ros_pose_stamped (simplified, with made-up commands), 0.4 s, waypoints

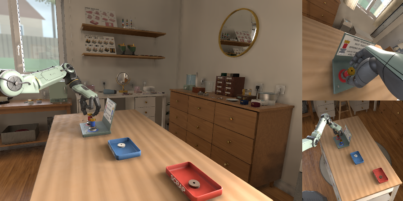R 354 657 89, 0 0 -100, 98 -20 0, 40, tips 20 26 148, 31 86 150, 8 86 150, -14 48 80. Base. Camera 698 -331 345, 0 98 -18, 100 0 2
pose: {position: {x: 0.3541, y: 0.6572, z: 0.0885}, orientation: {x: -0.774, y: -0.633, z: -0.001, w: 0.000}}
gripper: {position: 0.0402}
thumb: {thumb_x: 0.0197, thumb_y: 0.0264, thumb_z: 0.1483}
index: {index_x: 0.0312, index_y: 0.0857, index_z: 0.1499}
middle: {middle_x: 0.0076, middle_y: 0.0858, middle_z: 0.1496}
ring: {ring_x: -0.0139, ring_y: 0.0483, ring_z: 0.0798}
base: {forward: 0.0000, left: 0.0000, turn_left: 0.000}

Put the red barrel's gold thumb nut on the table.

pose: {position: {x: 0.3540, y: 0.6575, z: 0.0892}, orientation: {x: -0.778, y: -0.629, z: 0.000, w: 0.001}}
gripper: {position: 0.0312}
thumb: {thumb_x: 0.0197, thumb_y: 0.0319, thumb_z: 0.1483}
index: {index_x: 0.0312, index_y: 0.0791, index_z: 0.1499}
middle: {middle_x: 0.0082, middle_y: 0.0802, middle_z: 0.1496}
ring: {ring_x: -0.0135, ring_y: 0.0485, ring_z: 0.0790}
base: {forward: 0.0001, left: 0.0000, turn_left: 0.000}
